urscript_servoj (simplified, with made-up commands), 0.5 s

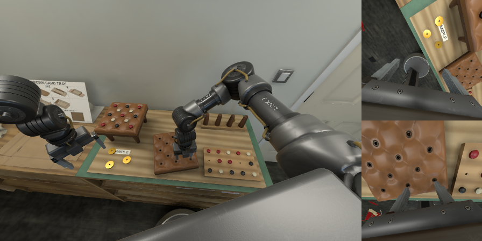R joints 88 13 -121 112 -60 -13 11, 411 -120 107, 0 0 -100, -11 -99 0, 63. L joints 112 40 -117 125 -71 8 21, 439 272 285, 0 0 -100, 48 -88 0, 110. Torso joints 902. Base. Head -16 49. Camera 125 -19 746, 64 -18 -75, -27 -96 0
right: servoj([1.5352, 0.2344, -2.1190, 1.9480, -1.0542, -0.2300, 0.1993])
right: rq_move(109)
left: servoj([1.9628, 0.6963, -2.0369, 2.1780, -1.2305, 0.1315, 0.3639])
left: rq_move(0)
set_torso([0.902])
set_base([0.000, 0.000, 0.0000])
set_head([-0.2770, 0.8499])

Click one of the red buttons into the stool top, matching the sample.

right: servoj([1.5475, 0.5500, -2.1891, 1.9666, -0.9798, -0.2483, -0.0814])
right: rq_move(181)
left: servoj([1.9536, 0.6911, -2.0392, 2.1757, -1.2273, 0.1221, 0.3662])
set_torso([0.906])
